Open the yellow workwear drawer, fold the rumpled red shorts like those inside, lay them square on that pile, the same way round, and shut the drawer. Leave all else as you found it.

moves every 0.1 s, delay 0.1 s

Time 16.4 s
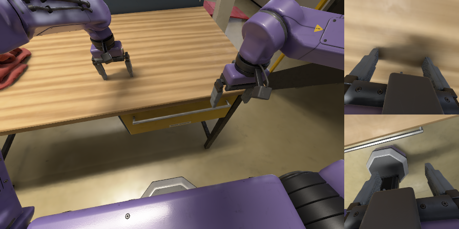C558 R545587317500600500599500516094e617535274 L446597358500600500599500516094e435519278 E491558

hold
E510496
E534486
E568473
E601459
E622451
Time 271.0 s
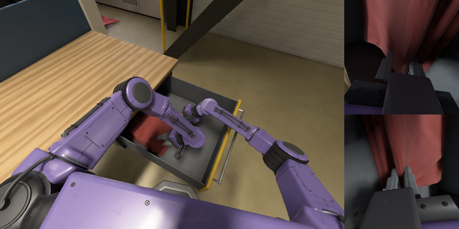C557 R508673353434574510434436539015e588610280 L485674321425563519556576467036e472575315 E512557

hold
L499503501
L502503499
L505503497
L508502495
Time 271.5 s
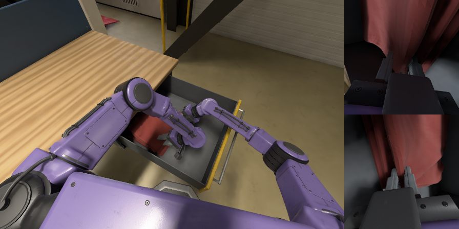C558 R508673352434574510434436539015e589610279 L485674321424563519555577467035e473575315 E512557

L510502494
L511502493
L508503495
L503502497
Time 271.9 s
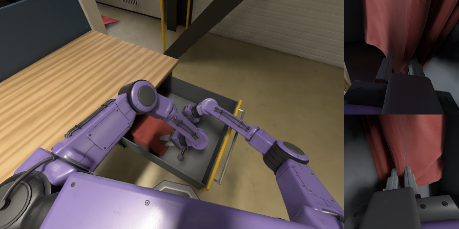C558 R508673352434574510434436539015e589610279 L488674320424562520555577468035e475576313 E512557

R499500500 L502499497
L502497497
L502497497
hold
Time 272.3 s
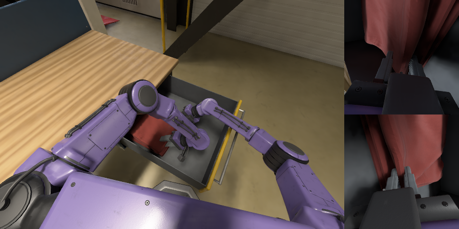C558 R508673352434574510434436539015e589610279 L488674319424562520555577468037e476575313 E512557

hold
hold
hold
L500500500497500495500e487498507
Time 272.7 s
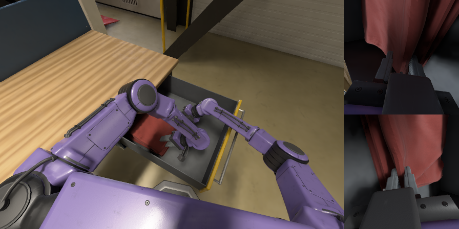C558 R508673352434574510434436539015e589610279 L488673319424563519555577467037e476575313 E512557

L499500500494500490505
L498501501492500485500
L498502501491500483500
L498503501490500482503e456496515
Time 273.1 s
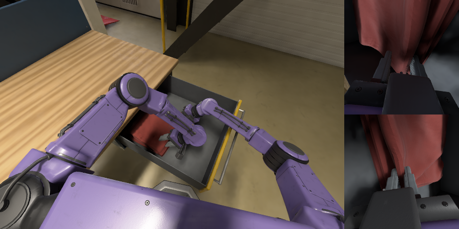C558 R508673352434574510434436539015e589610279 L488673319433572515564567462042e469573316 E512557

L498503501489500482500
L498504501490500482500
L499505501490500483500
L499505501491500484500e460507504
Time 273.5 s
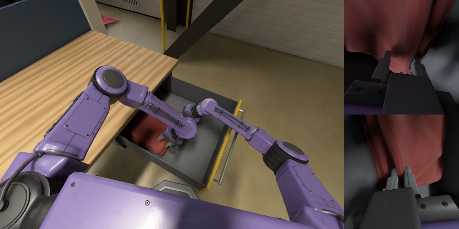C558 R508673352434574510434436539015e589610279 L488675319450587505576546455045e454572321 E512557

Re499504498 L499504501492500486493
L497503501496500493500
L496502502500500500492
L496499502504500507500
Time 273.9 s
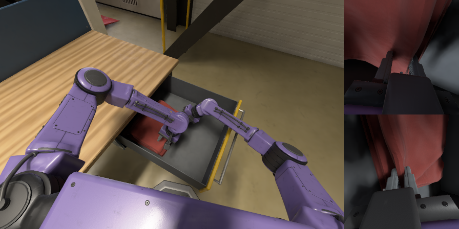C558 R508674352434574510434436539015e589611279 L487676320463593497582531452038e441574322 E512557

L496499503506500510493
L496498503507500513500
L496498503508500514495
L496498502509500515500
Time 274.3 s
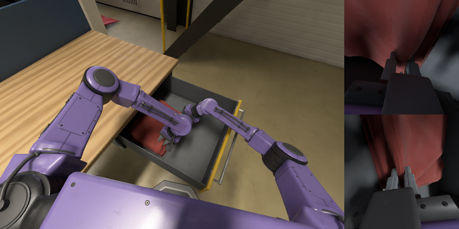C558 R508673352434574510434436539015e588611279 L486676321452588503577544454019e447573322 E512557

L496498502509500515492
L497497501508500513500
L497497502506500511494e522502494
L498498501
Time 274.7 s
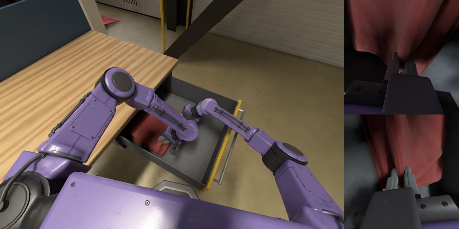C558 R508673352434574510434436539015e588611279 L484675321439578511569560459015e459572320 E512557

hold
hold
L500500500500500500495
hold
hold
